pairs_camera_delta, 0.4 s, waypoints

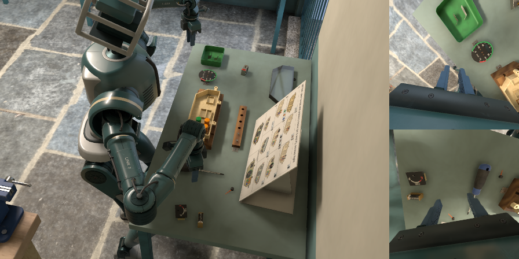R -9 144 1426, -3 67 74, -23 -72 65, 61. L -17 -403 1869, -2 68 74, 44 66 -60, 22. Base. Camera 1256, 3 -68 -74

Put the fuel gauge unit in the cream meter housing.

R: position x=-27 y=+73 z=-48 rotation rx=-0.3 ry=+4.9 rz=+5.2 | L: position x=+0 y=+0 z=+0 rotation rx=+0.1 ry=-0.4 rz=-0.4 | base forward=+0 left=+0 turn_left=+0.0
